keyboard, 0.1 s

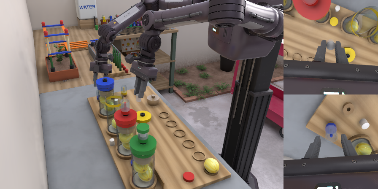R -228 620 1194, -11 97 -24, 92 0 -39, 46. L -14 491 873, -21 97 -16, -60 0 80, 20. Base. Camera 727, 0 49 87, 100 1 0

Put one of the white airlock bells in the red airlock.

L> a7 r20 s17 x5
